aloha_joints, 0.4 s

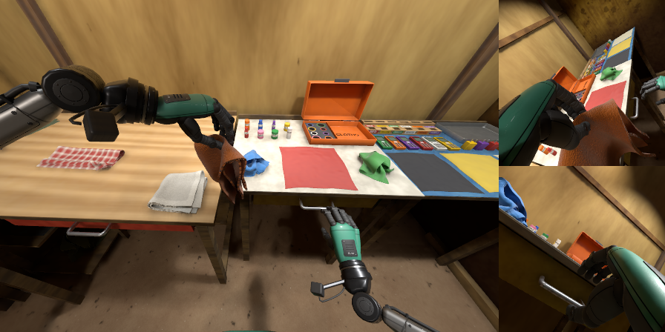R joints -4 60 -42 117 97 57 -55, 452 -245 765, 83 -1 -56, 56 0 83, 50, tips 15 14 124, 21 79 125, 4 80 125, -13 80 122, -28 82 109. L joints 80 63 -55 124 98 -47 -6, 463 58 1063, 20 -38 -90, -41 81 -43, 5, tips 15 -41 122, 19 -62 126, 3 -61 125, -13 -55 123, -28 -56 109. Torso joints 206. Base. Head 0 32. Camera 165 0 1261, 75 0 -66, 0 -100 0
[1.393, 1.106, -0.952, 2.165, 1.713, -0.821, -0.110, 0.05, 0.015, -0.041, 0.122, 0.019, -0.062, 0.126, 0.003, -0.061, 0.125, -0.013, -0.055, 0.123, -0.028, -0.056, 0.109, -0.078, 1.052, -0.732, 2.035, 1.702, 0.998, -0.968, 0.52, 0.015, 0.014, 0.124, 0.021, 0.079, 0.125, 0.004, 0.080, 0.125, -0.013, 0.080, 0.122, -0.028, 0.082, 0.109, 0.206, 0.000, 0.000, 0.000, 0.001, 0.551]

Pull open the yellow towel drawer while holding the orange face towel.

[1.393, 1.106, -0.952, 2.165, 1.711, -0.821, -0.108, 0.00, 0.019, -0.068, 0.109, 0.020, -0.040, 0.118, 0.005, -0.050, 0.121, -0.013, -0.053, 0.122, -0.028, -0.056, 0.109, -0.048, 1.010, -0.745, 1.979, 1.648, 0.994, -0.934, 0.38, 0.015, 0.022, 0.124, 0.021, 0.072, 0.125, 0.004, 0.072, 0.125, -0.013, 0.072, 0.122, -0.028, 0.076, 0.109, 0.206, 0.000, 0.000, 0.000, 0.000, 0.553]
